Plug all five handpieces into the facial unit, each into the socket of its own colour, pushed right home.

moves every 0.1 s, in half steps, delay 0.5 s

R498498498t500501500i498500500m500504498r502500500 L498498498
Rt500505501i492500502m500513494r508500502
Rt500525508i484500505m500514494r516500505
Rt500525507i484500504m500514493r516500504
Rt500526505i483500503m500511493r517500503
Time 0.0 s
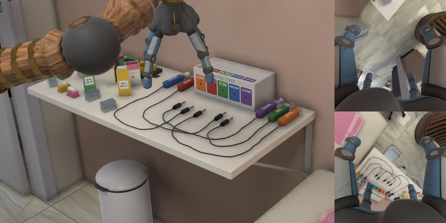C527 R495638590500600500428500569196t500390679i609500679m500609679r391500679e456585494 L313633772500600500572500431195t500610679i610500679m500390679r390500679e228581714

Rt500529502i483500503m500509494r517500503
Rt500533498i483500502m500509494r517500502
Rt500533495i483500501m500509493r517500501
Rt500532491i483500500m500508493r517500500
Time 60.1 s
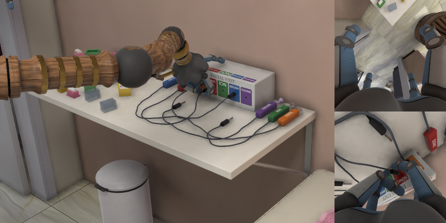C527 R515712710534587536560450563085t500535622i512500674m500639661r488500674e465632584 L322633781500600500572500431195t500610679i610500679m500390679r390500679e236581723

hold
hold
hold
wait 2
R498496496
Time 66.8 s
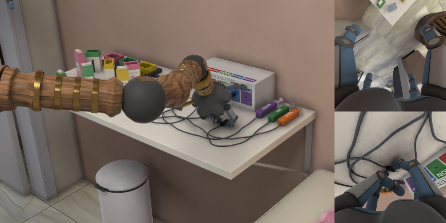C527 R529720666533587538561450562085t500535621i522501679m500639661r478501678e473636542 L322633781500600500572500431195t500610679i610500679m500390679r390500679e236581723

Ri493500499
R498502498i493500499
Ri493500499
Ri493500499
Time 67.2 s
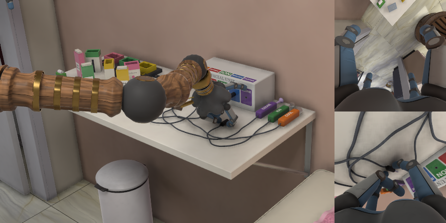C527 R530720666533587538560450562085t500535622i518500679m500639661r479501679e473636542 L322633781500600500572500431195t500610679i610500679m500390679r390500679e236581723

Ri493499499
hold
Ri492499497
Ri490498495
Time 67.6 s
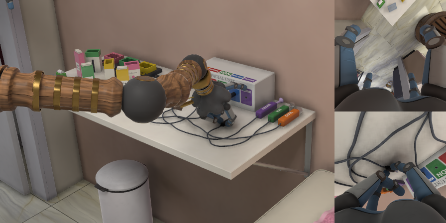C527 R529720666533587538560450562084t500535622i513500679m500639661r483500679e473636542 L322633781500600500572500431195t500610679i610500679m500390679r390500679e237581723

Ri490498494
hold
Ri490499494r507499499
Ri485499491r515499492
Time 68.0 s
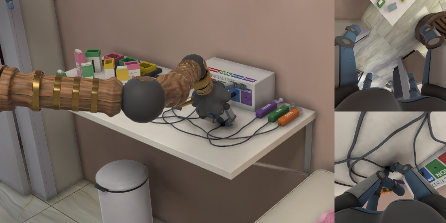C527 R529720666533587538560450562085t500535622i511500680m500639661r482500680e473636542 L322633781500600500572500431195t500610679i610500679m500390679r390500679e237581723

Rr514499492
hold
Rr513499493
hold
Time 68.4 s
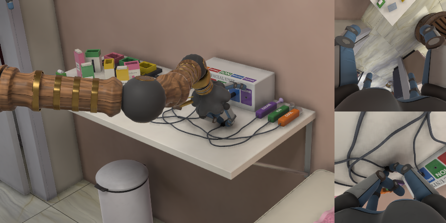C527 R529720666533587538560450562084t500535622i510500680m500639661r482500680e473636542 L322633781500600500572500431195t500610679i610500679m500390679r390500679e237581723

hold
hold
Rr513499493
hold
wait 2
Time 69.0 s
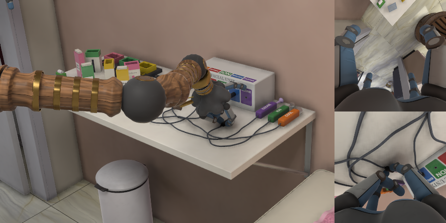C527 R529720666533587538560450562084t500535622i510500679m500639661r482500680e473636542 L322633781500600500572500431195t500610679i610500679m500390679r390500679e237581723

R502490498e501492510
R502474498e503480508
R498450500
R494436506
R484436531
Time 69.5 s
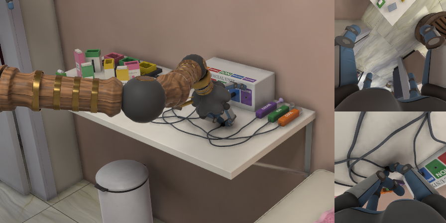C527 R529720666533587538560450562085t500535622i510500679m500639661r482500680e473636542 L322633781500600500572500431195t500610679i610500679m500390679r390500679e237581723

R472452560500500498500e500476560
R466474581498500498500e496482585
R464492587498500498500e491494595
R470506586498500498500e485504599
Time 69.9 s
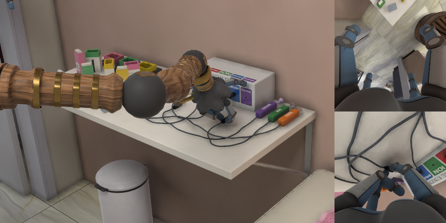C527 R529713666533587538560450562084t500535622i510499679m500639661r482499680e474631542 L322633781500600500572500431195t500610679i610500679m500390679r390500679e236581723

R482512582498500496500
R499518562
R511520539
R511514515
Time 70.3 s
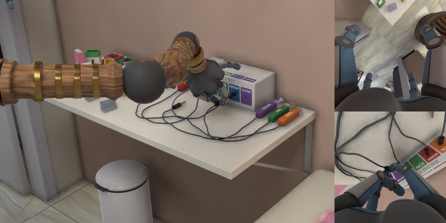C527 R524704680533587537560450562084t500535622i510499679m500639661r482499680e473627556 L322633781500600500572500431195t500610679i610500679m500390679r390500679e236581723

hold
hold
hold
R500496502
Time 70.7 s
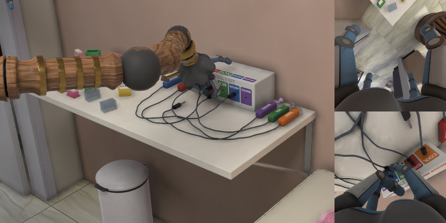C527 R521708697534587536560451563085t500535622i510499679m500639661r482499680e470629572 L322633781500600500572500431195t500610679i610500679m500390679r390500679e236581723

R501494508
R503496510
R507498508
R511498507
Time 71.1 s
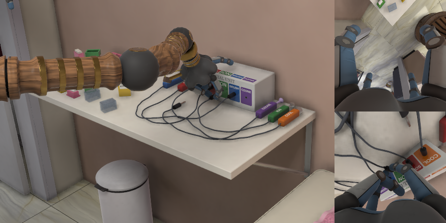C527 R522709698534587536559450563084t500535622i510499679m500639661r482499680e469630573 L322633781500600500572500431195t500610679i610500679m500390679r390500679e236581723

R511496507
R506498504
hold
hold
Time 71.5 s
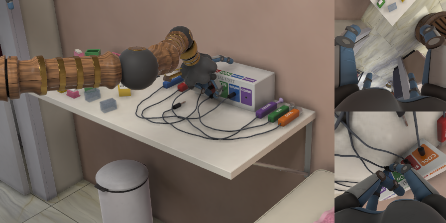C527 R523709700534587536559450563085t500535622i510499679m500639661r482499680e468630576 L322633781500600500572500431195t500610679i610500679m500390679r390500679e236581723

hold
R504496504
R509496511
R513496515
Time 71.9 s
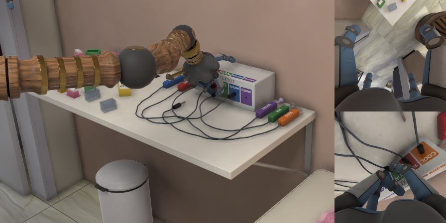C527 R525709702534587536559450563084t500535622i510499679m500639661r482499680e468630578 L322633781500600500572500431195t500610679i610500679m500390679r390500679e236581723

R513496513
R509496507
hold
R498498496e496498504
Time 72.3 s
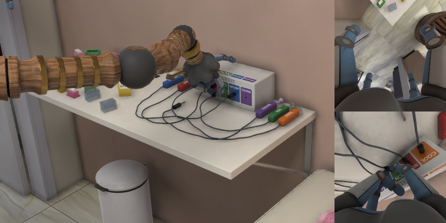C527 R525708703534587536559450563085t500535622i510499679m500639661r482499680e467631580 L322633781500600500572500431195t500610679i610500679m500390679r390500679e236581723

R495498492e500494502
R495498492e498502500
Re496508504
hold
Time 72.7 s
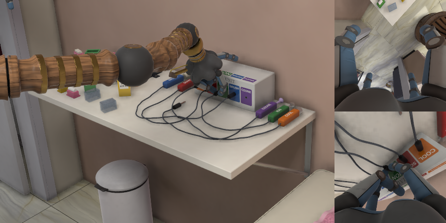C527 R527708705534587536560451563084t500535622i510496679m500639661r482496680e466631583 L322633781500600500572500431195t500610679i610500679m500390679r390500679e236581723

hold
Ri507500501r496500500
Rr494500500
Rr493500500
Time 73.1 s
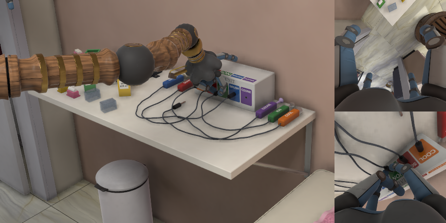C527 R527709704534587536559450563084t500535622i510498679m500639661r482498680e466630581 L322633781500600500572500431195t500610679i610500679m500390679r390500679e236581723

Rt500500499i507500500r496500500
Ri507501500r500501499
Ri506501500r502501499
hold
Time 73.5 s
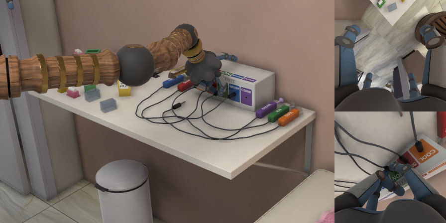C527 R526708705535587536559450563085t500535622i512499679m500639661r480499680e466630581 L322633781500600500572500431195t500610679i610500679m500390679r390500679e236581723

Ri501501499
Rt500500501
hold
hold
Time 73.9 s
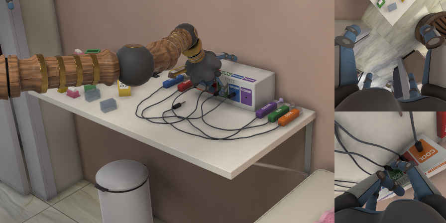C527 R526708704535587536559450563084t500535621i520499679m500639661r476499679e466630581 L322633781500600500572500431195t500610679i610500679m500390679r390500679e236581723

R491510483
R486520471502500500500
R490516477
R495504490
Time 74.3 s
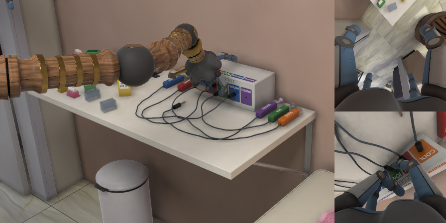C527 R526708704535587536559450563085t500535622i522500679m500639661r477499679e466630581 L322633781500600500572500431195t500610679i610500679m500390679r390500679e236581723

hold
hold
hold
Rt500500499
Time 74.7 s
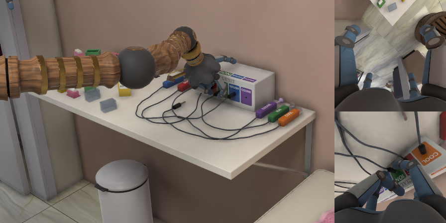C527 R525711701535586537559449563084t500535622i522500679m500639661r477499679e468632576 L322633781500600500572500431195t500610679i610500679m500390679r390500679e236581723

Ri489500496r509501497
Ri486500492r514501492
Ri486500492r514500492
Rt500500501i487500492r513500492
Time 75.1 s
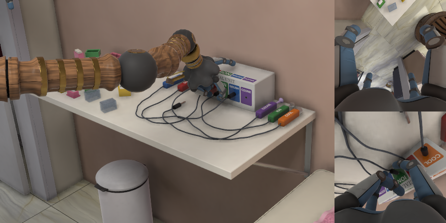C527 R524712701535586537559450563084t500535622i522500679m500639661r477499679e468632576 L322633781500600500572500431195t500610679i610500679m500390679r390500679e236581723

Ri488500492r512500493
Ri488500492r512500492
hold
hold
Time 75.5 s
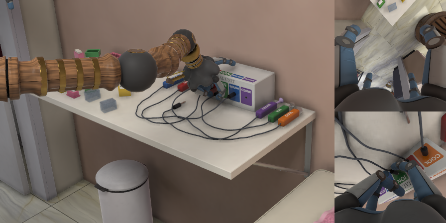C527 R524711701535586537559450563084t500535621i511500673m500639661r487500674e468632576 L322633781500600500572500431195t500610679i610500679m500390679r390500679e236581723

hold
hold
hold
R513496509
R524494520500500502500
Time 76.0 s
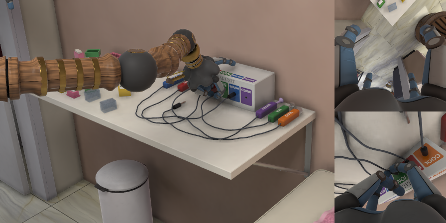C527 R524711701535586537559450563084t500535622i510500672m500639661r489500673e468632576 L322633781500600500572500431195t500610679i610500679m500390679r390500679e236581723

R528494526
R530494526e476500562
R521496517i489506493r511506493
Ri489509493r511509493
hold
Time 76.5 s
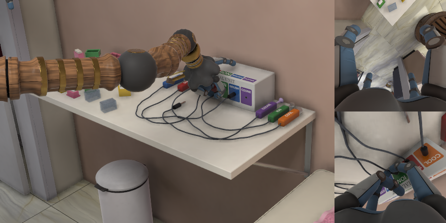C527 R526711702534587537559450563084t500535622i510497672m500639661r489497672e466632580 L322633781500600500572500431195t500610679i610500679m500390679r390500679e236581723

hold
R504500498r511511494
R495502488
R489502483
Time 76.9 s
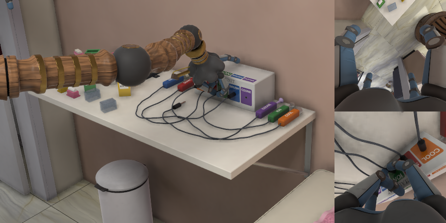C527 R529711705533587536560451563084t500535622i510490671m500639661r489490671e464632585 L321633781500600500572500431195t500610679i610500679m500390679r390500679e237581723

R487502481
R489500487
Ri488499492r512499492
Ri488497492
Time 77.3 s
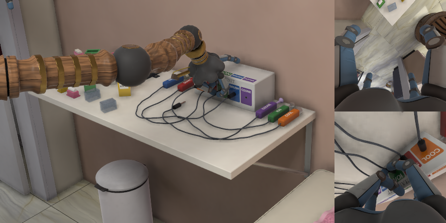C527 R528711705533587536560451563084t500535622i510492671m500639661r489492671e465632583 L322633781500600500572500431195t500610679i610500679m500390679r390500679e237581723

Rr512497492
Ri507500500r493500500
hold
hold
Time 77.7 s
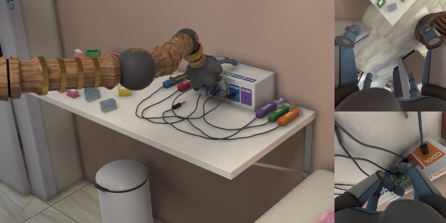C527 R526712703534587537560450563084t500535622i510501672m500639661r489502672e467632579 L322633781500600500572500431195t500610679i610500679m500390679r390500679e236581723

Ri509500502r491499502
Ri508499505r493499505
Ri502499503r499499503
R500498496
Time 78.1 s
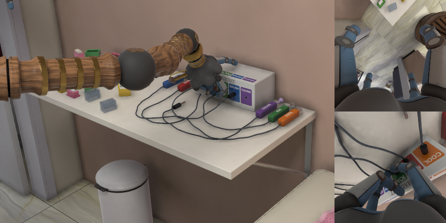C527 R526712703534587537560450563084t500535622i512501671m500639661r487502672e467632579 L322633781500600500572500431195t500610679i610500679m500390679r390500679e236581723

Ri498500501r502499501
Rt500499499i500500502r500500502
Ri501500502r499500502
Ri501500502r499500502
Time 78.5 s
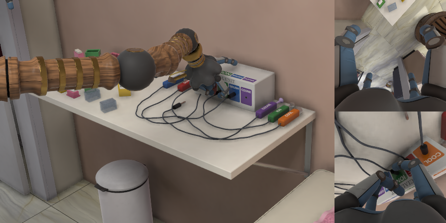C527 R526712702534587537560450563084t500535622i522500675m500639661r477501675e467632579 L322633781500600500572500431195t500610679i610500679m500390679r390500679e236581723

Rt500500501i501500502
hold
R498494494
R487478483
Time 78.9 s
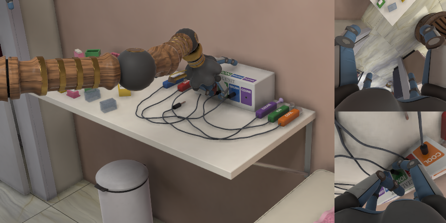C527 R526712702534587537560450563085t500534622i521500677m500639661r478500677e467632579 L322633781500600500572500431195t500610679i610500679m500390679r390500679e236581723

R470460474t500500499e514474475
R442454478500500500500
R419460492
R405478511t500500501
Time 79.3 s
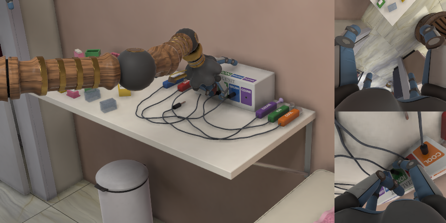C527 R526712702534587537560450563085t500534622i522500679m500639661r477500679e467632578 L322633781500600500572500431195t500610679i610500679m500390679r390500679e236581723

R402496525e492498529
R402516529e489504537
R411530520t500500499e488514533
R436540507e491524519
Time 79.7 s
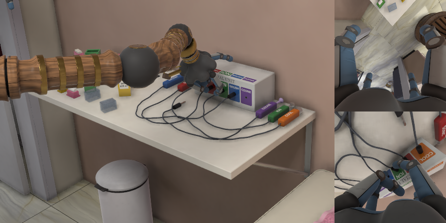C527 R517704699534586537559450563085t500534621i522500679m500639661r478500679e470626571 L322633781500600500572500431195t500610679i610500679m500390679r390500679e236581723

R466540494e494524506
R487528491
R498508494t500500501
hold
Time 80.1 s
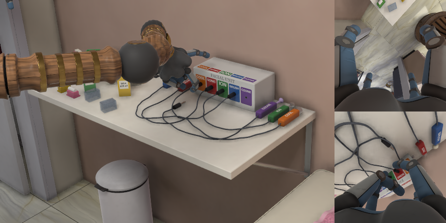C527 R496705704534587536560450563085t500534622i522500679m500639661r478500679e469626575 L322634781500600500572500431195t500610679i610500679m500390679r390500679e236581723

hold
hold
hold
hold
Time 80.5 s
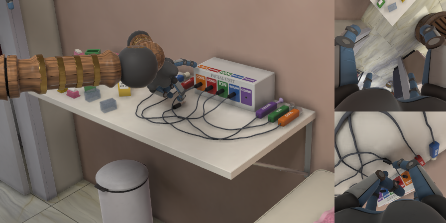C527 R490712704534587536560450563085t500534621i522500679m500639661r478500679e469629575 L322633781500600500572500431195t500610679i610500679m500390679r390500679e236581723

R502500498
hold
hold
hold
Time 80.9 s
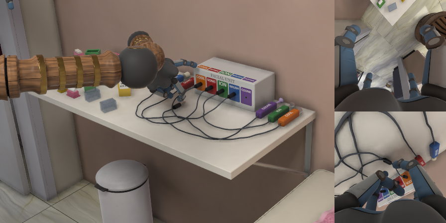C527 R489712704534587536560450563085t500535622i522500679m500639661r478500679e469629575 L322633781500600500572500431195t500610679i610500679m500390679r390500679e236581723

R487496511506500496500
R474494524511502489500
R466496531515502485500
R468500534517502483500e488520527
R475508536517504483500e486522527
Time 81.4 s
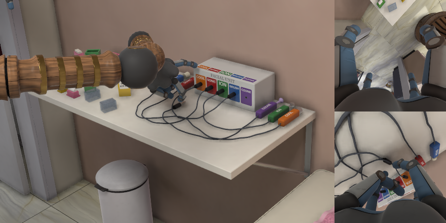C527 R490712704534587536560450563085t500534622i522500679m500639661r478500679e469629575 L322633781500600500572500431195t500610679i610500679m500390679r390500679e236581723

R485514535517504485500
R491520537511502489500
R498522532506500494500
R509524517
